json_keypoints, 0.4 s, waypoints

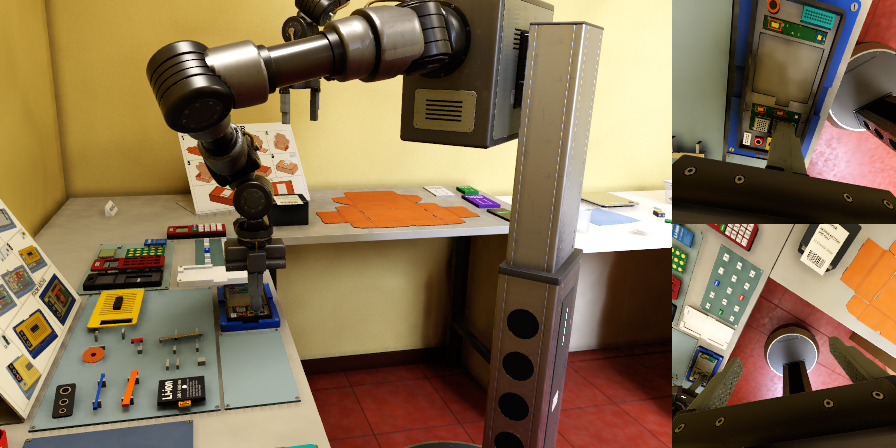R 524 -44 336, 0 0 -100, 0 -100 0, 110. L 318 381 27, 0 0 -100, -69 -72 0, 0. Base. Camera -372 1175 476, 52 -81 -27, -84 -54 2
{"right": {"points": [524.2, -43.9, 455.6, 524.3, 21.2, 335.7, 524.3, -108.8, 335.6]}, "left": {"points": [317.6, 380.7, 147.4, 311.2, 373.8, 27.4, 325.1, 388.2, 27.5]}, "base": [0.0, 0.0, 0.000]}

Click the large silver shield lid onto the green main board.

{"right": {"points": [525.5, -42.5, 455.0, 525.5, 22.4, 334.9, 525.5, -107.6, 335.0]}, "left": {"points": [317.9, 381.1, 135.2, 311.1, 373.8, 15.2, 325.0, 388.2, 15.2]}, "base": [-0.1, 0.0, -0.001]}
